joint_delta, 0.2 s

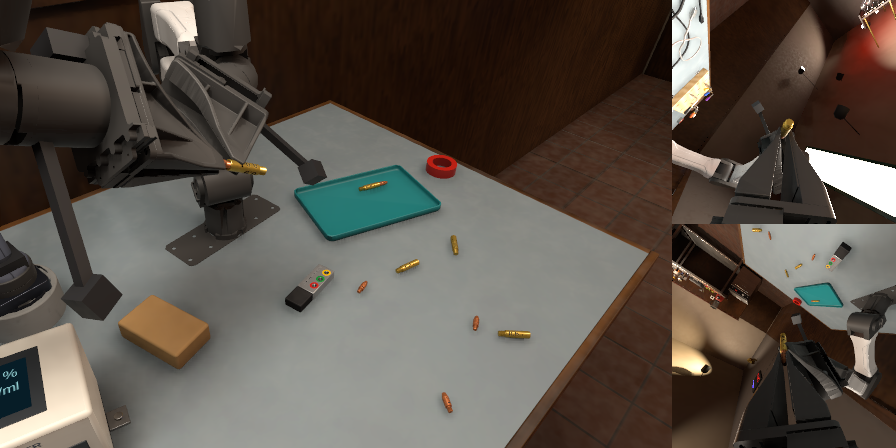R joints 55 0 90 28 61 -60, 290 110 304, 5 92 -39, -71 -24 -66, 7. L joints 25 -64 155 -10 62 -54, 285 143 291, 59 -79 14, 35 41 84, 9. Camera 584 -111 527, -46 64 -62, 79 62 5

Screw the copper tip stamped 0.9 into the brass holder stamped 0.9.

R494505495471520760496 L500500500500499500495
